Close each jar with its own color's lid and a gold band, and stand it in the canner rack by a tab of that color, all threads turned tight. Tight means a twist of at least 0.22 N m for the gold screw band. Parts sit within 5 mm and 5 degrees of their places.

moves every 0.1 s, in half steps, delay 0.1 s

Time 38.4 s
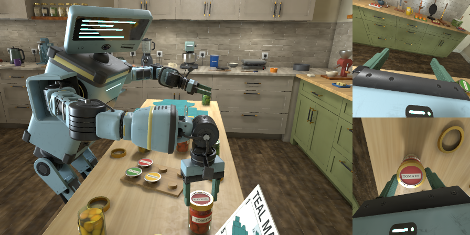C518 R521612403501600500404501472072e444554410 L550573588596526486486500401110e468560667

R500502500500610500500
R500502500501608498500e497498497
R500502500501610498500
R502502501501606498500
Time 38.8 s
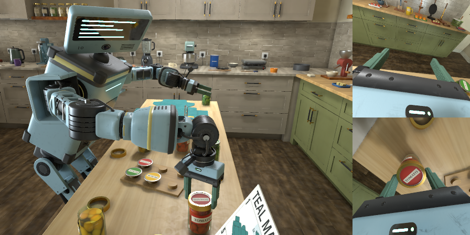C518 R521612403500600500421500561072e444554410 L550573588596526486486500401110e468560667

R502502501501580498500
R502498501501548498500
R501474502498510499500e500484500
R501446502498478499500e498468501
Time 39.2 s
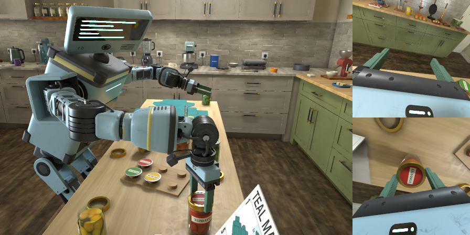C518 R521612403501600501460500592072e444554410 L550573588596526486486500401110e468560667

R502420509500444500500
R501410517500418500500
R502410528500406500500
R501414538500404500500
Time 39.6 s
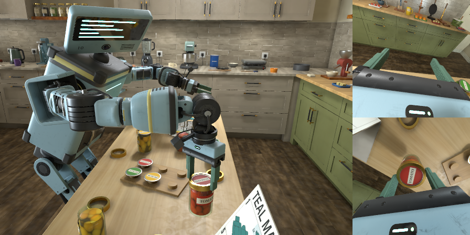C518 R521597405501600500428501570072e444547410 L550573588596526486486500401110e468560667

R502422551500404500500e507468512
R501430561500406500500e509470513
R502442570500406500500e508470515
R503454576500404500500
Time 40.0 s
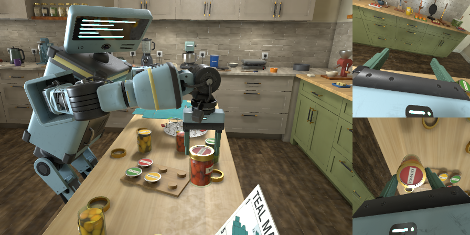C518 R521579417501600500400501495072e445541413 L550573588596526486486500401110e468559667

R503458582500404500500
R502468586500404500500 L497500495500502500492
R503478588500406500500e524486524 L485506473500506500500
R502486590499406502500e522490525 L471510443500514500500
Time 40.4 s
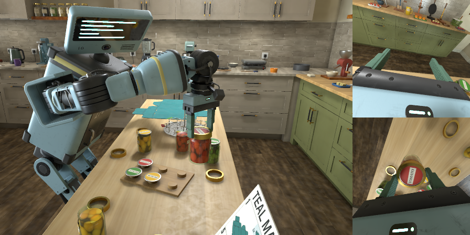C518 R521571433501600500423501436072e449537416 L550573588595526486485500401105e468560667

R502490590500404500500e524494526 L457514414500522500500
R502494590500404500500e527496529 L445518396500528500500
R502496590500406500500e532496534 L442520387500530500500
R502498590500406500500e531496536 L440520386500532500500
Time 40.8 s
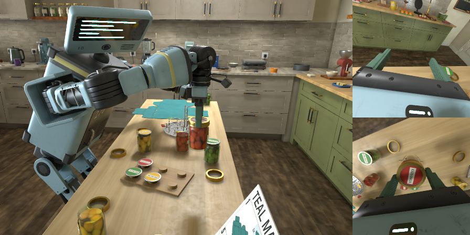C518 R522570453501600500485500401072e454535422 L541576570592526471470500405102e474562661

R502498590500406500500 L440520386500532500500
R502496592500404500500 L438518386498532499500
R501500590498404499500 L437522388500532500500e542516435
R502498590498404499500 L439518388500530500500
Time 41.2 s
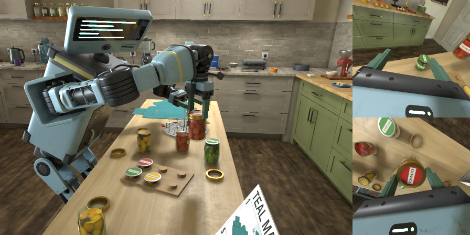C518 R523570476501600500562500422072e461535431 L526581542581526448446500416102e484566649

R502496590500404500500e532496555 L446516388500528500500
R501498588500406500500e531498557 L456518393500524500500
R500498584500414500500e527500556 L485512410500514500500
R501500573500426500500e522496552 L513508429
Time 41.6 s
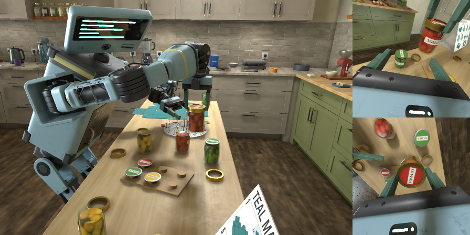C518 R523569496501600500598499482072e468535443 L516585518570526433431500428102e493570632

R501498552500448500500 L536502442
R501496534500468500500 L544500448
R500496515 L539498461
R499498504500496500500 L526500474
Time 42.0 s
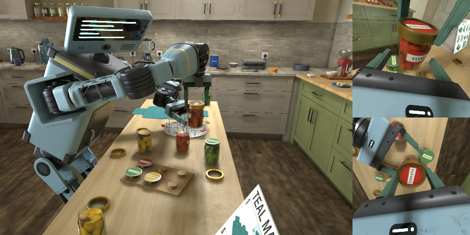C518 R523569506501600500598499518072e472535452 L524586505570526433431500428102e497570619

L514500487
hold
hold
hold
hold
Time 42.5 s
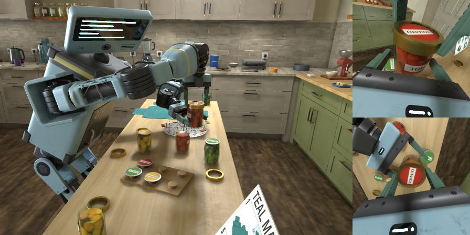C518 R523570506501600500598499518072e472535452 L527586503570526433431500428102e497570616

L501500502498500499478
L503500505500500500462
hold
hold
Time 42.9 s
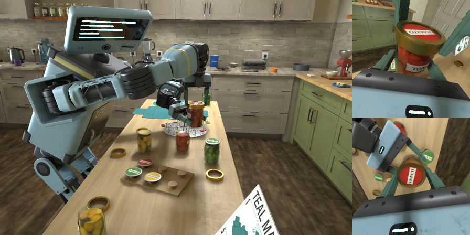C518 R523570506501600500598499518072e472535452 L527586503570526433431500428075e497570617

hold
R500498500500504500500
R500498500500524500500
R500498500500550500500
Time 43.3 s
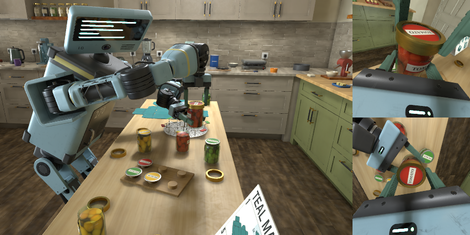C518 R523570506501600500599499514072e472535452 L527586503569526433431500428069e497570617

R500498500500576500500 L500498500
R500498500500594500500e498488501
R500498500500600500500
R500498500500602500500
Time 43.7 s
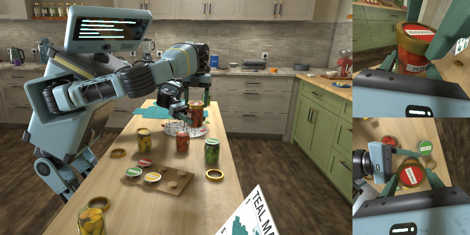C518 R523570506500600500593500464072e472534452 L527586503569526433431500428069e497570617

R500500500500604500500e494488498
R500498500500604500500
R500498500501604498500
R500498500501604498500
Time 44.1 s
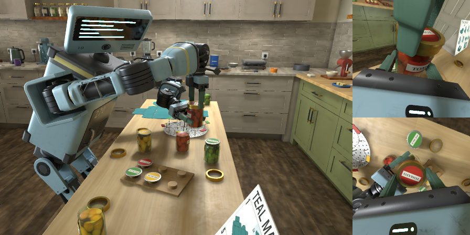C518 R523570506500600500532500405072e471532452 L527585503570526433431500428069e497570617

R500500500500604500500e496488501
R500500500500604500500
R500498500501602498500
R500498500501602498500e494486498
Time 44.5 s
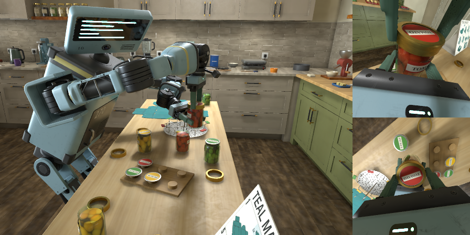C518 R523570506500600500464500407072e470530452 L527586503570526433431500428069e497570617

R500500500500604500500
R500498500500600500500e494486500
R500500500501574498500
R500498500501548498500
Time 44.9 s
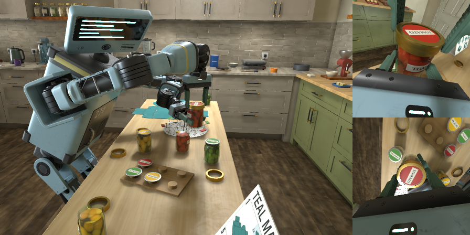C518 R523570506500600500406500465072e470528452 L527586503570526433431500428069e497570617

R500498500500524500500
R500498500
hold
hold
hold
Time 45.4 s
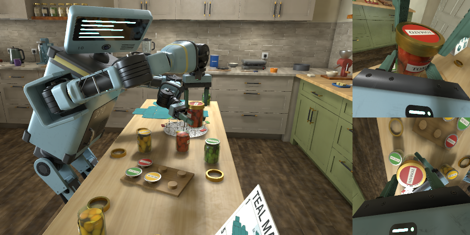C518 R523570506501600500402501479071e469527452 L527586503569526433430500428069e497570617

L500500500498500499492
hold
R500498500500504500500
R500498500500510500500
R500498500501516498500
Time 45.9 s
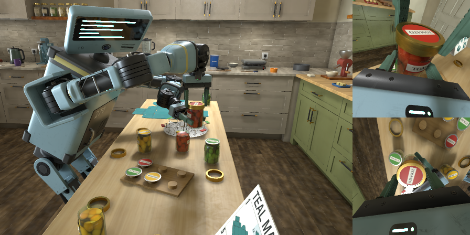C518 R523570506500600500402500479071e469527452 L527586503569526432430500429069e497570617

R500498500501516498500
R500498500500514500500
hold
hold
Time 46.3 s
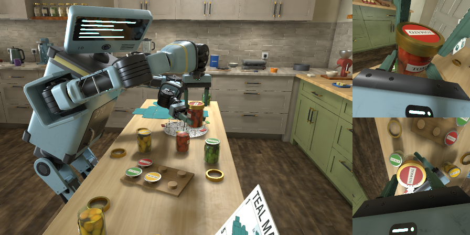C518 R523570506501600500401501485071e469527452 L527586503567525431428500430069e497570618

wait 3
B500501501
B501505505
B502511510
B503517515
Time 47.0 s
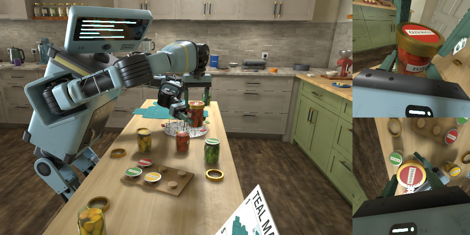C518 R524570508501600500401501486071e470527454 L528586505568526431429500429069e497570619

B504522520
B505527524
B506530527
B506533529
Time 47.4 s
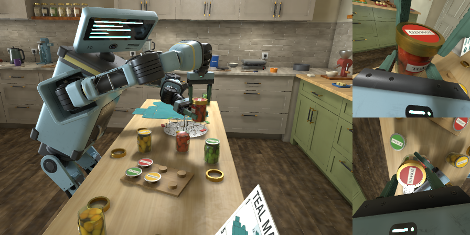C518 R529570527501600500402501479071e478527467 L533586524572526436434500425069e495570634

B506535531
R499498502 B506535532
B506535532
B505534531
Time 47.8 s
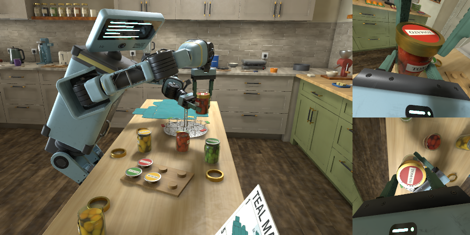C518 R535570552501600500404501471071e490527491 L539586550578525442440499420069e491570658

B505532529
B505529526
B505525522
L501498498502494501500 B504520518
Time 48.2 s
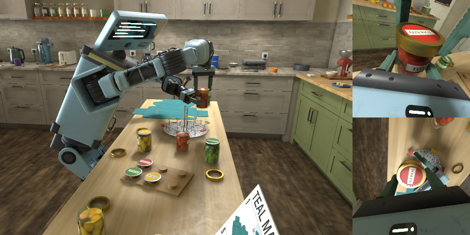C518 R538570582501600500407500462071e498527514 L542586580583525450449499414069e484570681

B503515514
L501498498 B502510509
hold
hold
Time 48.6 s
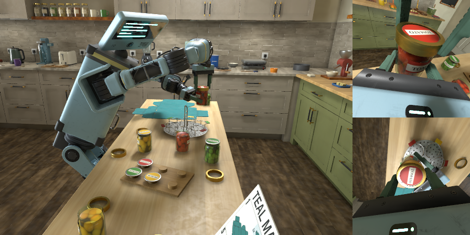C518 R538570593501600500409500459071e502527525 L543586591585526453452499412069e481570692

hold
R499498498500500500500 L499500498500500500513
R499498502 L494500505500500500525
L475500515
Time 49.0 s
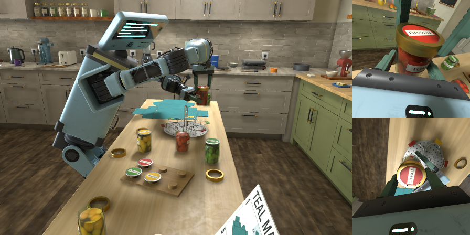C518 R538570592501600500409500459071e502527525 L543585590584526453451500413079e481570692

L452500528
L437500538
R499496498500496500500 L434500547
R498496485500482500500 L455494566500494500500
